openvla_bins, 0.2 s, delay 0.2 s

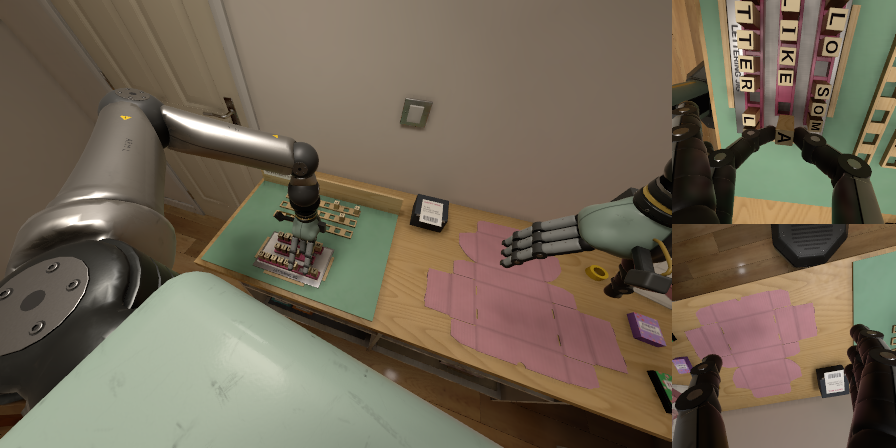R 367 74 367, 0 61 80, -88 -37 28, 126, tips 0 -75 145, 23 74 147, 0 74 147, -23 74 147. L -83 72 709, -3 65 76, 34 -71 62, 13, tips 0 17 144, 23 -88 140, 0 -14 146, -23 -84 143. Base. Head 28 53. Camera 713, 0 -60 -80

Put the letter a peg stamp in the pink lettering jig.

128 128 128 128 128 128 255 128 128 128 128 128 128 128 128 128 128 128 128 128 128 128 128 128 128 0 128 128 128 128 128 128 128 128 128 128 128 128 128 128 128 128 128
